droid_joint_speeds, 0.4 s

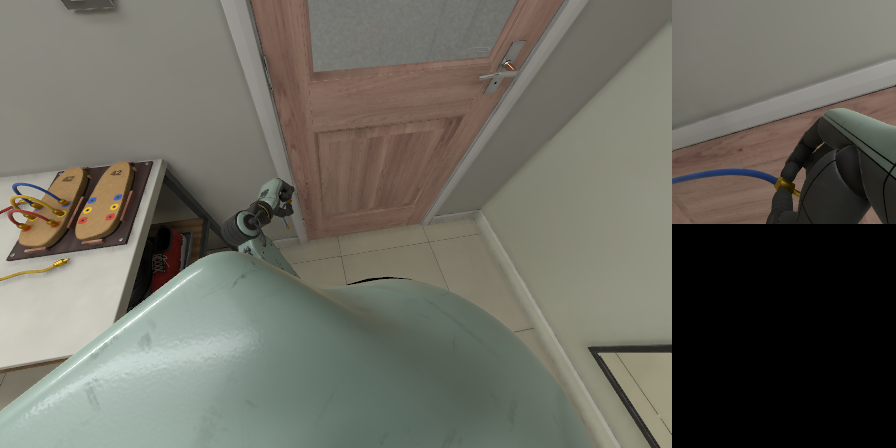R joints -85 8 119 -49 -86 5, 307 464 743, 59 -14 -79, 54 80 26, 3, tips 22 39 129, 24 68 130, 8 54 76, -14 52 67. Torso joints 411. Base. Head 43 60. Camera 79 45 1374, 37 34 -87, 68 -74 0

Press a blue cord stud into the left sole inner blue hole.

[0.00, -0.02, -0.03, 0.00, 0.03, 0.04, 1.00, 0.000, 0.000, 0.000, 0.000, 0.000, 0.000, 0.000, 0.000, 0.000, 0.000, 0.000, 0.000, 0.090, 0.000, 0.000, 0.000, 0.00, 0.00]
